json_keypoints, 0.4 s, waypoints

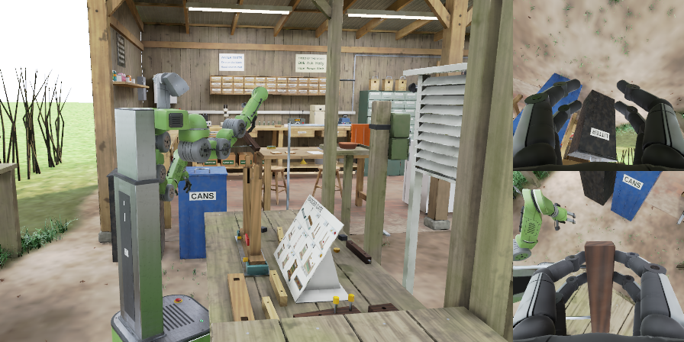R 598 156 1174, -6 56 -83, 100 9 -1, 32, tips 19 -21 145, 18 27 146, -18 27 146, -18 -22 145. L 359 489 778, 12 33 -94, -99 6 -11, 52, tips 19 34 146, 18 -34 146, -18 -34 146, -18 34 146. Base. Camera -805 -1795 1364, 60 78 -18, 79 -61 1
{"right": {"points": [605.1, 89.0, 1272.7, 571.7, 154.0, 1174.0, 623.7, 158.8, 1173.3], "thumb": [18.7, -21.4, 144.8], "index": [18.4, 26.8, 145.5], "middle": [-18.4, 26.5, 145.6], "ring": [-18.4, -21.9, 145.0]}, "left": {"points": [344.2, 450.0, 890.8, 322.9, 491.1, 774.3, 394.8, 486.9, 782.2], "thumb": [18.7, 34.0, 146.4], "index": [18.4, -34.4, 146.4], "middle": [-18.4, -34.4, 146.2], "ring": [-18.4, 34.3, 146.5]}, "base": [0.0, 0.0, 0.000]}

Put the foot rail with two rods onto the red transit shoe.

{"right": {"points": [603.6, 86.5, 1275.0, 577.5, 151.9, 1176.0, 615.2, 155.4, 1175.6], "thumb": [18.6, 22.8, 116.7], "index": [18.4, -33.4, 98.3], "middle": [-18.4, -33.6, 98.1], "ring": [-18.4, 34.3, 99.9]}, "left": {"points": [342.5, 448.0, 891.7, 322.1, 490.3, 775.4, 394.1, 485.3, 783.7], "index": [18.4, -35.1, 146.4], "middle": [-18.4, -35.0, 146.2], "ring": [-18.4, 34.0, 146.5]}, "base": [-23.9, -25.6, -0.139]}
